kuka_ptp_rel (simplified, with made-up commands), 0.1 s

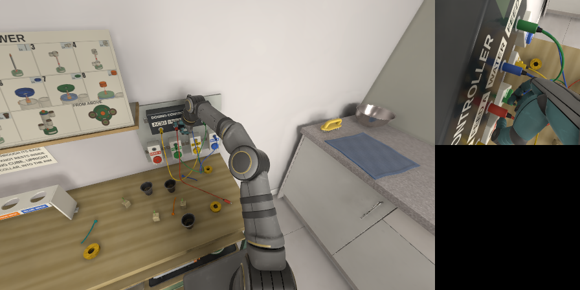R joints 21 52 53 49 -29 63 130, 689 90 303, 55 73 -42, 0 -50 -87, 16, tips 13 19 91, 14 59 91, 5 37 57. Torso joints 582. Base. Head -20 40. Camera 20 130 744, 72 -26 -64, -34 -94 0

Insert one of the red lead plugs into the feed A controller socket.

PTP_REL {A1 2.46, A2 -1.64, A3 1.12, A4 3.48, A5 0.46, A6 -1.06, A7 0.32}
GRIP(16.3)
SET_middle({middle_x 0.0, middle_y 0.0, middle_z 2.2})
